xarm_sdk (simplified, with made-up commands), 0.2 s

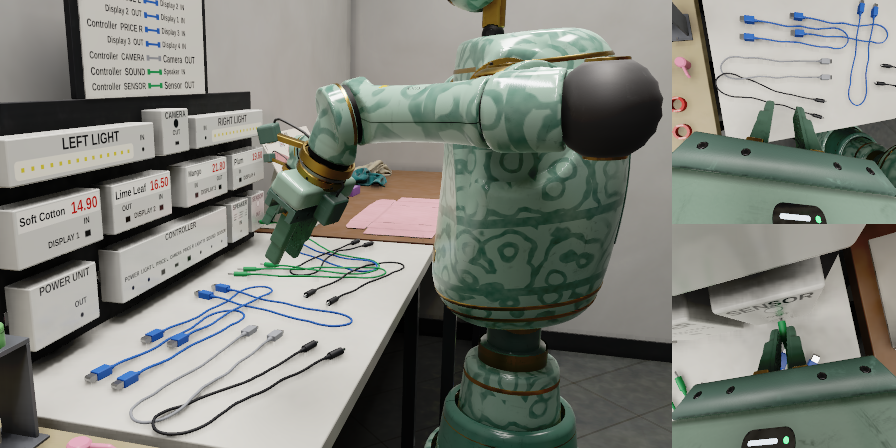R 559 -446 70, 51 -9 -86, -17 -99 0, 10. L 361 352 202, 43 -26 -87, -50 -87 1, 28. Base. Camera 198 1179 425, 11 -97 -22, -99 -11 0
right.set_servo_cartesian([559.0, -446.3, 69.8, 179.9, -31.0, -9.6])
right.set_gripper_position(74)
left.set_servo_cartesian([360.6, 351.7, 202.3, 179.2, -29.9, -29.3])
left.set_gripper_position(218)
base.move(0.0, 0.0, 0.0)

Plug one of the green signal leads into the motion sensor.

right.set_servo_cartesian([569.4, -449.1, 69.0, 179.8, -31.4, -9.7])
right.set_gripper_position(0)
left.set_servo_cartesian([362.1, 351.0, 201.9, 179.2, -29.8, -29.3])
base.move(-0.1, 0.0, 0.0)
